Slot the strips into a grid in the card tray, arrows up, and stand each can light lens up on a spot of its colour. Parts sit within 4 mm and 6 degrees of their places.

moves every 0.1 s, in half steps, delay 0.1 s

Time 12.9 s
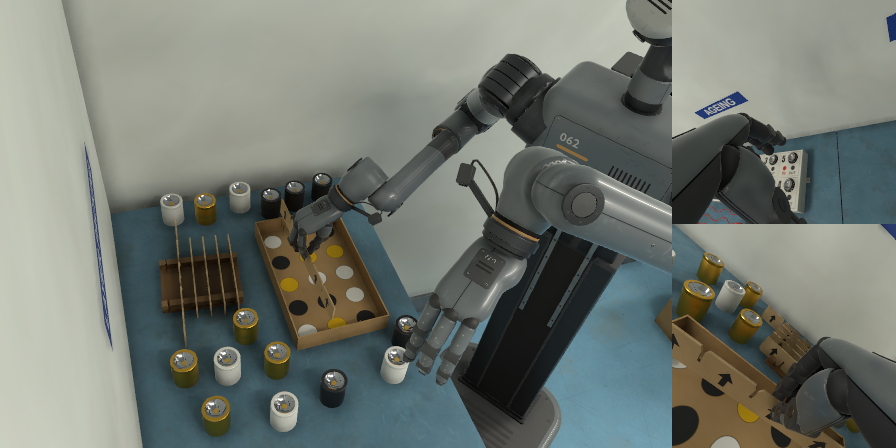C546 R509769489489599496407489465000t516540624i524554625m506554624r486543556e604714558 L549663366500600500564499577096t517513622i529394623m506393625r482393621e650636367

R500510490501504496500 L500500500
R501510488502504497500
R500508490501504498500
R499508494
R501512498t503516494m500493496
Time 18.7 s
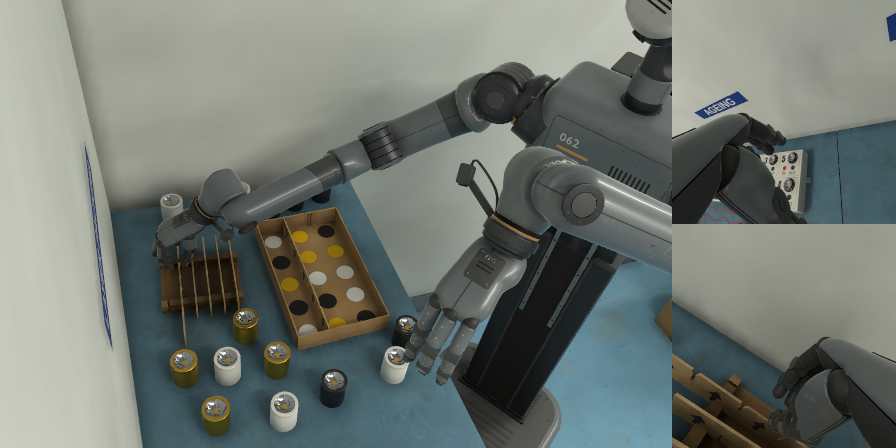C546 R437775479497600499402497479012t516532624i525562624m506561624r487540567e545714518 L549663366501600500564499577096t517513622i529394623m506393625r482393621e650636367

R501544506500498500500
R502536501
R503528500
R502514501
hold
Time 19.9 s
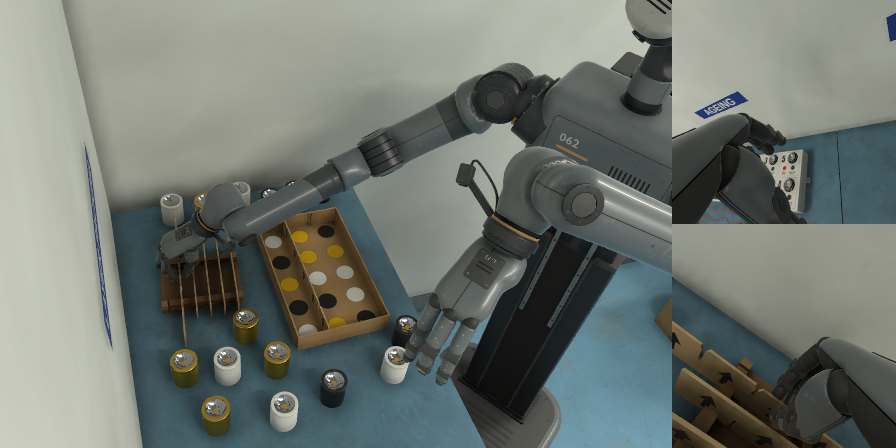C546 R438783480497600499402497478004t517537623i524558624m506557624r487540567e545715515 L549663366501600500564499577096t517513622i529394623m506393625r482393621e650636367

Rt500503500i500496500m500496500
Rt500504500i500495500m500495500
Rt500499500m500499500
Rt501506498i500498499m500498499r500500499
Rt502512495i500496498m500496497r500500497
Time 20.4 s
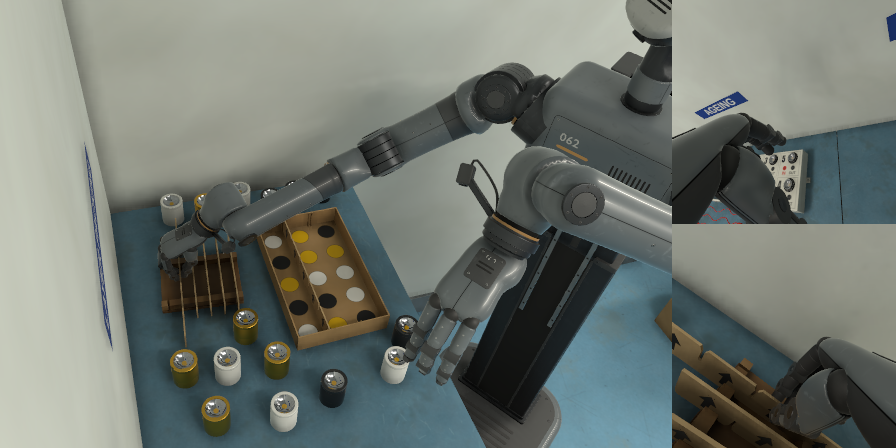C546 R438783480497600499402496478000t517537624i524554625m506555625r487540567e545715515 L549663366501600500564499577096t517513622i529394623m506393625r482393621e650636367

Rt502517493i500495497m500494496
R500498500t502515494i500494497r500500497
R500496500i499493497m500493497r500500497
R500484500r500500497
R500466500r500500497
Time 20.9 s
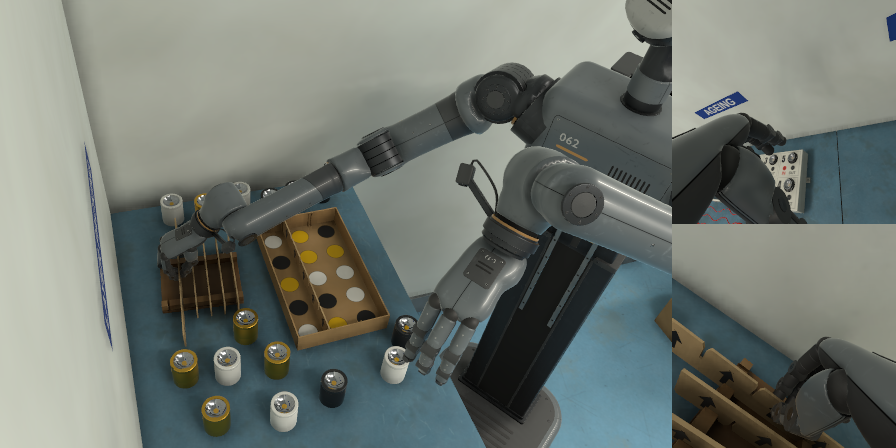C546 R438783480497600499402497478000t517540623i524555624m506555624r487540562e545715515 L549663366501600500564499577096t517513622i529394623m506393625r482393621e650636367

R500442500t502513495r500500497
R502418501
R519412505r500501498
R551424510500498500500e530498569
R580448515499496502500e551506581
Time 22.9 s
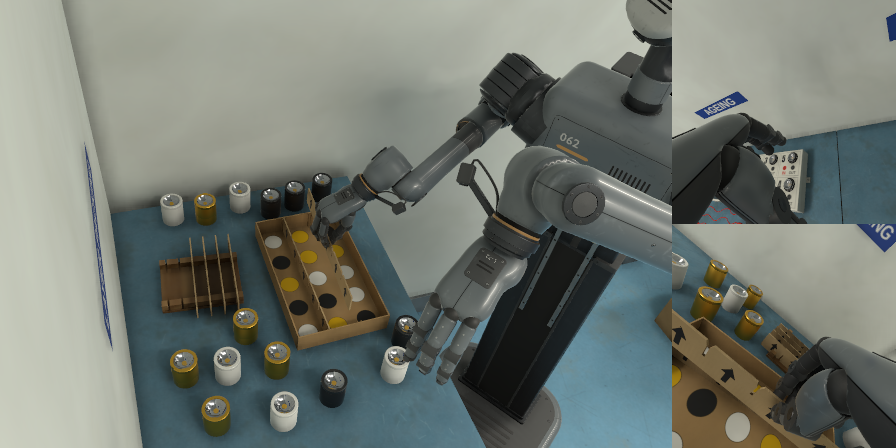C546 R524765493489599496407489466000t517540623i524555624m506554624r487542557e621708558 L549663366501600500564499577096t517513622i529394623m506393625r482393621e650636367

R512534501
R500518500
hold
hold
hold
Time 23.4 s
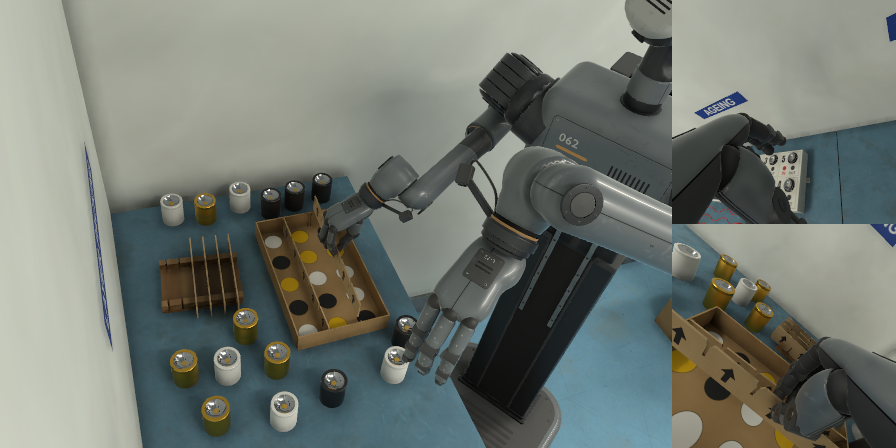C546 R526770493490599496407489466000t517540623i524555624m506554624r487542557e623709557 L549663366501600500564499577096t517513622i529394623m506393625r482393621e650636367

hold
R498504499500498500500
R498510499503496500500
R498510499503494500500
R498510499501494498500
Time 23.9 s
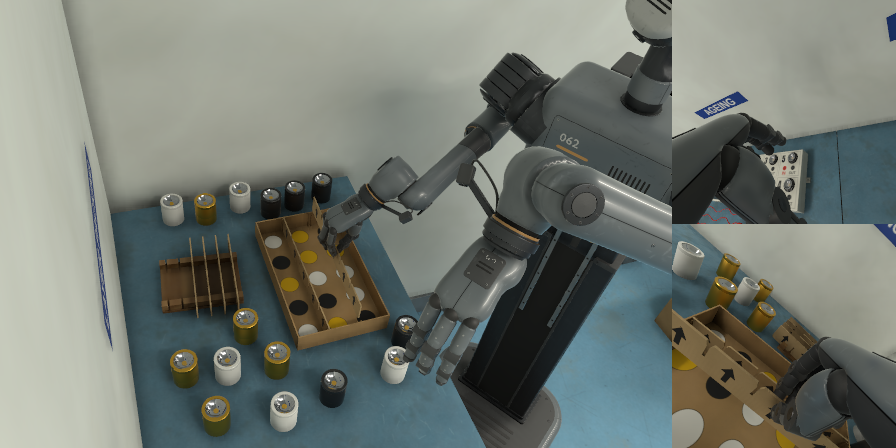C546 R526771493490599497407489464000t517540623i524555624m506554624r487542557e623709557 L549663366501600500564499577096t517513622i529394623m506393625r482393621e650636367

R500510500
R502512501t501513495i499492497m500493496r500501499
R502518501
R500520500
R500512500
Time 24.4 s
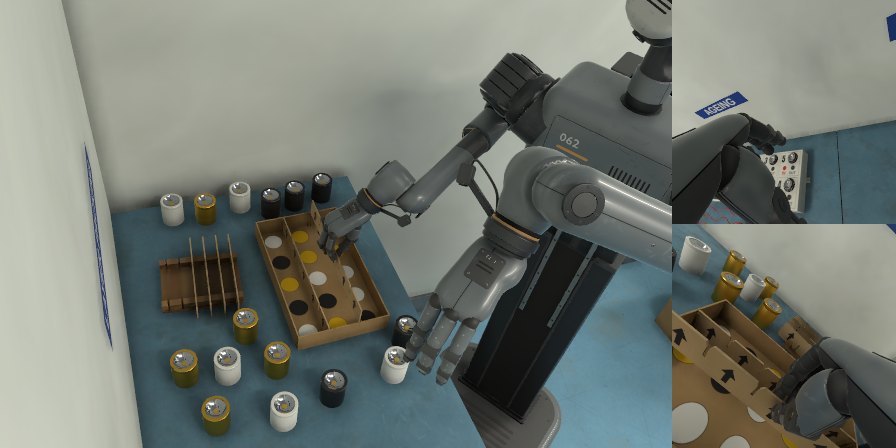C546 R526775493491600497408490462000t517540623i524555624m506554624r486543556e621710557 L549663366501600500564499577096t517513622i529394623m506393625r482393621e650636367

R500504500
hold
hold
R500510500502500501500
R499522502
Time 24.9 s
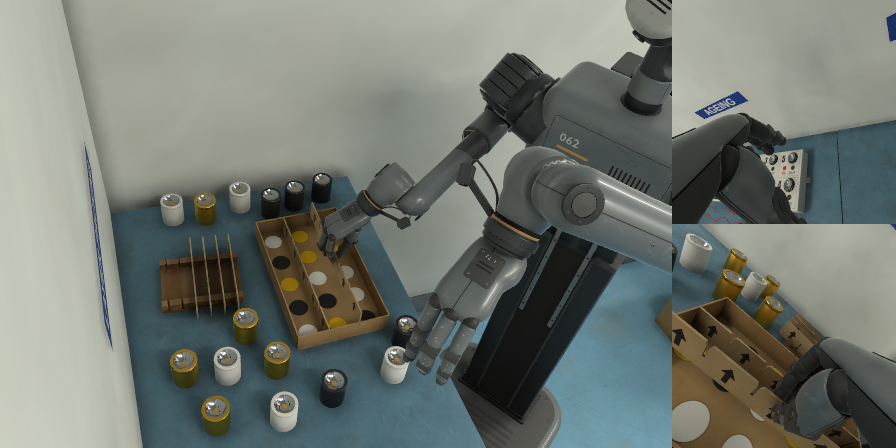C546 R525776493490599497408490462000t517540623i524555624m506554624r486543556e622710556 L549663366501600500564499577096t517513622i529394623m506393625r482393621e650636367

R499530502
R500532500
R500530500
R501524498
R501514498
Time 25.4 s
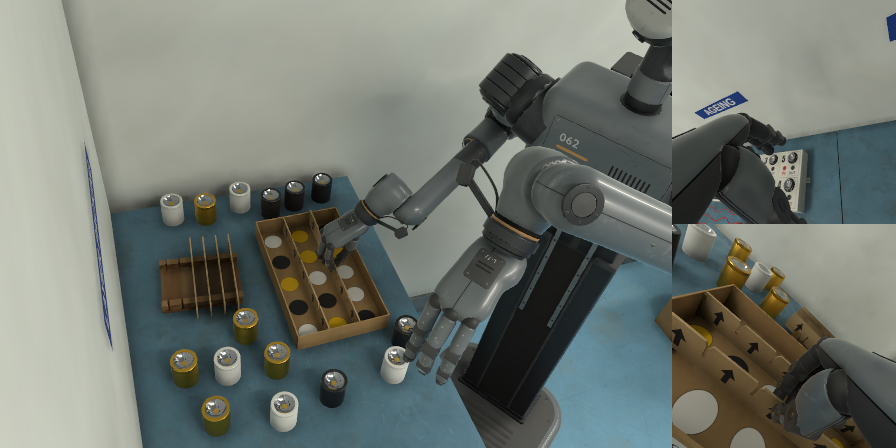C546 R525784493490599498408490462000t517540623i524555624m506554624r486543556e622713554 L549663366501600500564499577096t517513622i529394623m506393625r482393621e650636367

hold
R502502501
hold
Rt501510497i500494498m500495498
Rt500503499i500498499m500498499
Rt500499500i500501500m500501500
Rt500499500i500501500m500501500
Rt500498500i500502500m500502500
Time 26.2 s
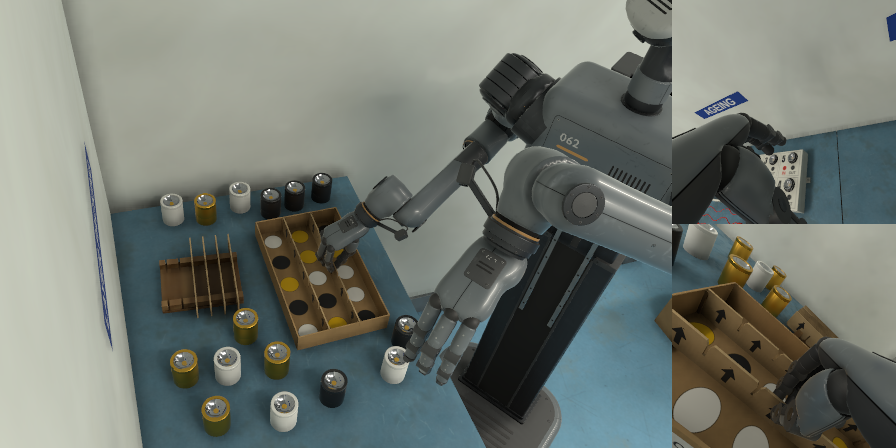C546 R525785493490599498408490462000t517539623i524556624m506555624r486543556e622714553 L549663366500600500564499577096t517513622i529394623m506393625r482393621e650636367

R500502500t500498500i500502500m500502500
Rt500497500i500503500m500503500
Rm500503500r500499502
Rt500497500i500502500m500503500r500499505
Ri500502500r500499505
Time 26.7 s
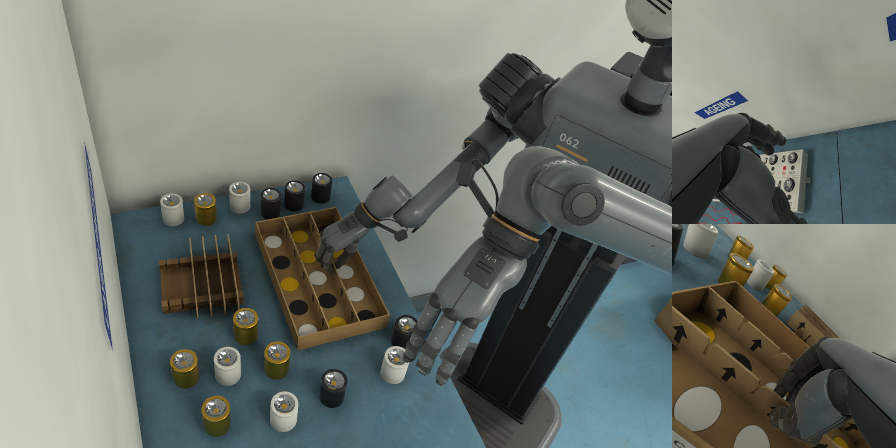C546 R525785493490599498408490462007t516535623i525559624m506559624r487542557e622714553 L549663366501600500564499577096t517513622i529394623m506393625r482393621e650636367

R500496500t500498500m500502500r500499505
R500478500r500499505e493488515
R499458502r500499505
R494434501
R486418499498502499500
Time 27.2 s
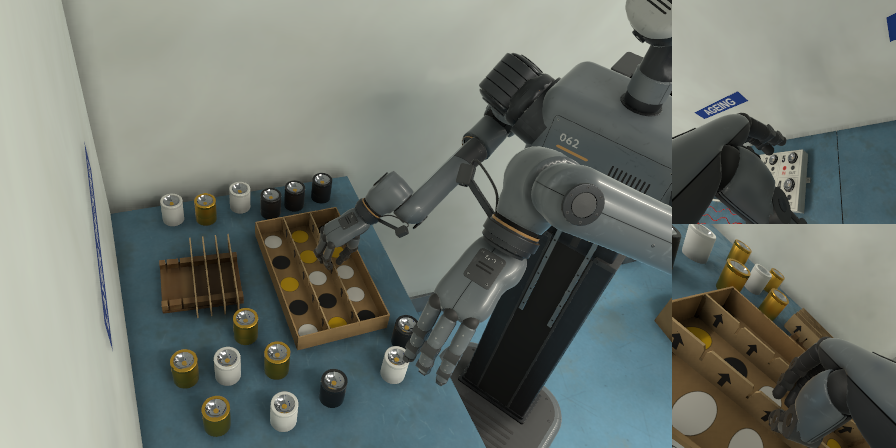C546 R525779493490599498408490462011t516533623i525561624m506561624r487541566e621710557 L549663366501600500564499577096t517513622i529394623m506393625r482393621e650636367

R455432493500504497500
R423460488501506498500
R401484486501506498500
R396500484500506497500
R396506484500506497500
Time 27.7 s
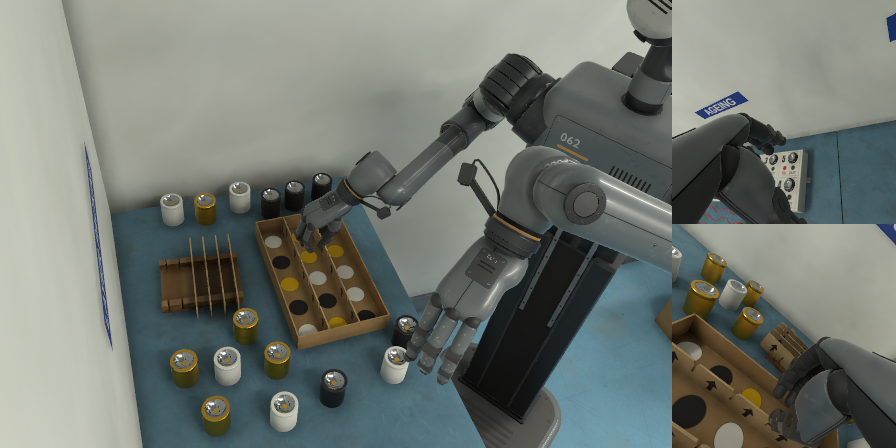C546 R508767491492600498406492466011t516533623i525561624m506561624r487541566e600715557 L549663366500600500564499577096t517513622i529394623m506393625r482393621e650636367

R397506485501506498500
R400506485501508498500
R400506485501508498500
R400506485498506499500e414504460
R398506484498506499500
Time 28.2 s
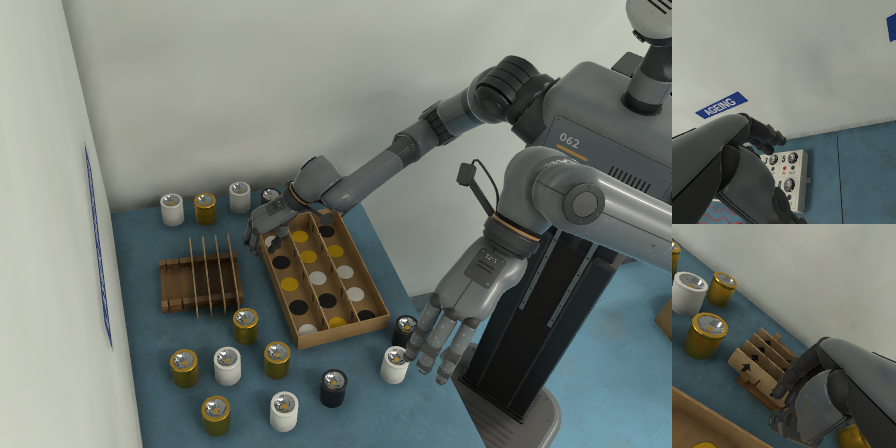C546 R480769486495600499404495472011t516533623i525561624m506561624r487541566e575719547 L549663366500600500564500577096t517513622i529394623m506393625r482393621e650636367

R400508485501506498500
R400506485501506498500
R406506484500506500500
R414506486500504500500
R435506489
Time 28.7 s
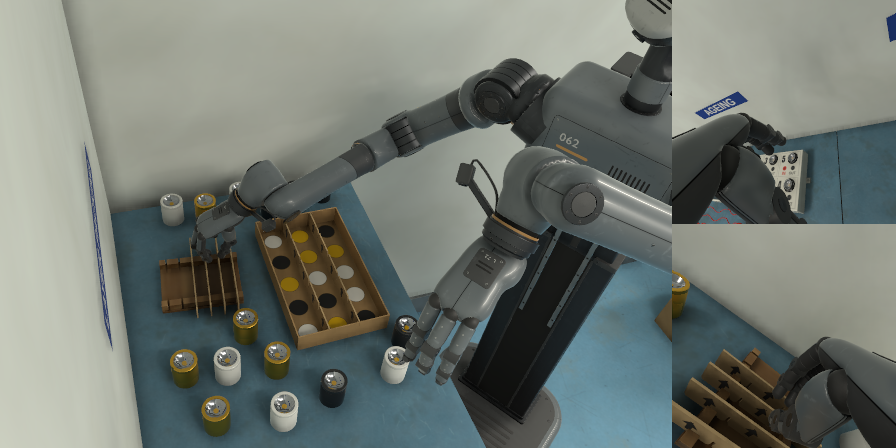C546 R453771483497600499403497477011t516533623i525561624m506561624r487541566e554717531 L549663366500600500564500577096t517513622i529394623m506393625r482393621e650636367

R458504492
R480504497
hold
hold
hold
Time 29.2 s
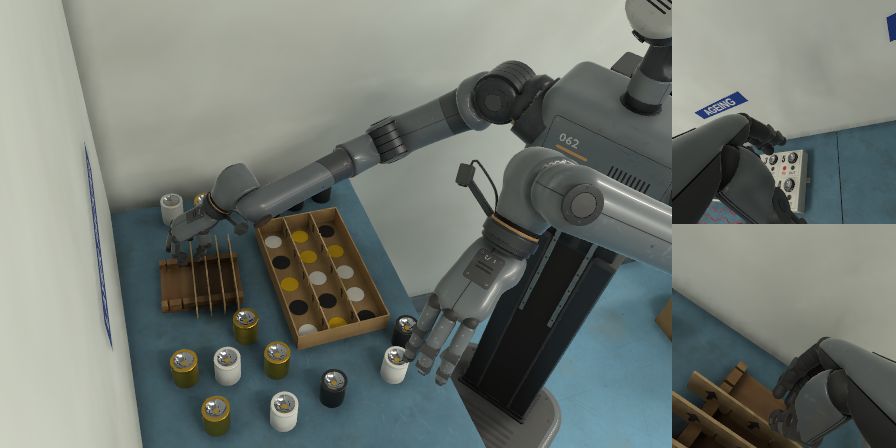C546 R444771481497600499403497478011t516533623i525561624m506561624r487541566e550716527 L549663366501600500564499577096t517513622i529394623m506393625r482393621e650636367

R500500500
hold
R500508500500502500500
R503522500
R504536498
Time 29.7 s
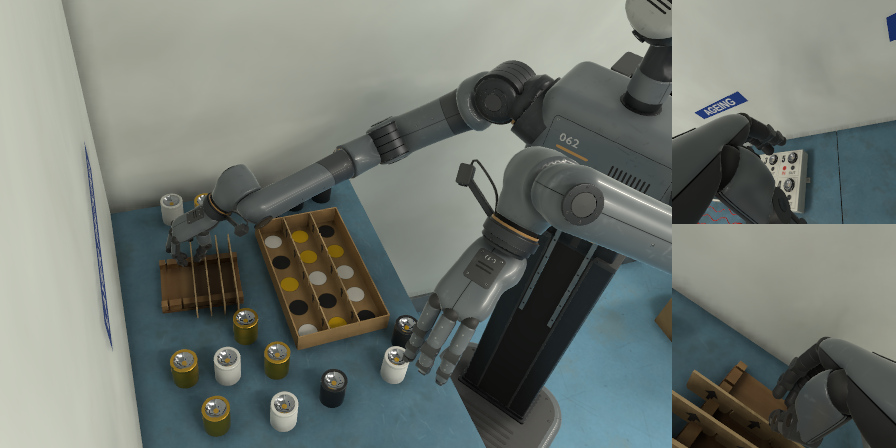C546 R445774481497600499402497478011t516533623i525561624m506561624r487541566e550716526 L549663366501600500564499577096t517513622i529394623m506393625r482393621e650636367

R504544498
R503542500
R500532500
R501520498
hold
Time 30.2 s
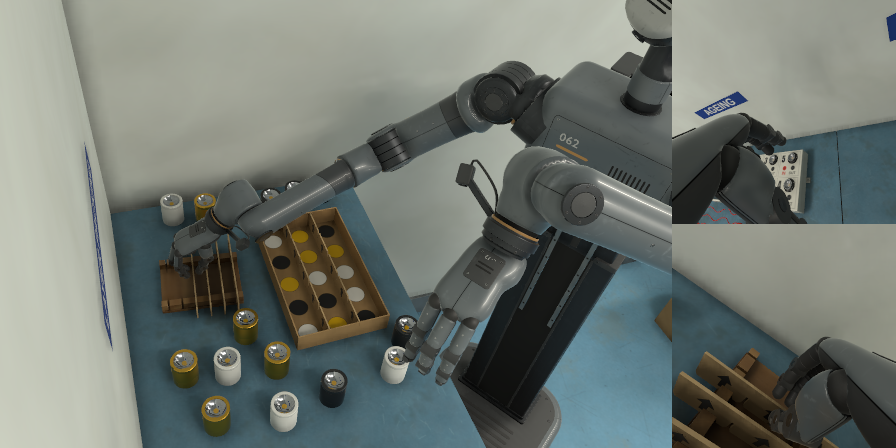C546 R445783481497600499402497478011t516533623i525561624m506561624r487541566e551718522 L549663366501600500564499577096t517513622i529394623m506393625r482393621e650636367

R502502501
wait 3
Rt500501500i500498500m500498500
Rt500503500i500496500m500496500
hold
Rt500503500i500496500m500496500
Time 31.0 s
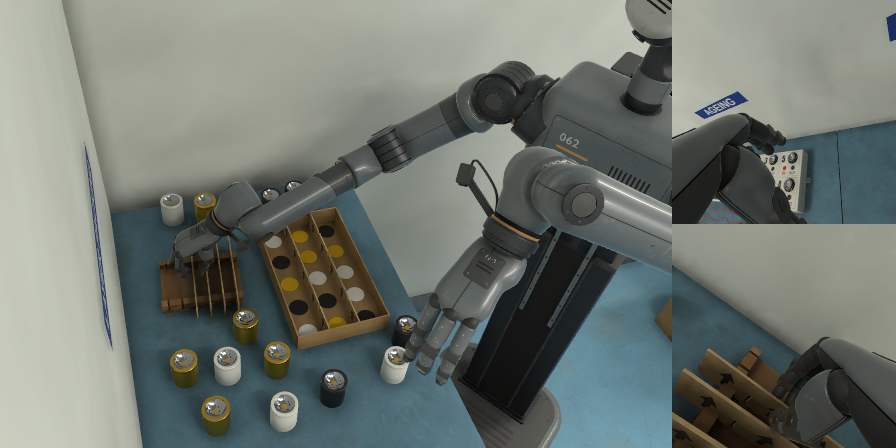C546 R445783481497600499402496478007t516535623i525559624m506559624r487541566e551719522 L549663366501600500564499577096t517513622i529394623m506393625r482393621e650636367

Rt500503500i500496500m500496500
Ri500496500m500496500
Rt500503500i500495500m500496500
Rt501501500i500499500m500499500
Rt501508497i500497498m500498498r500500498
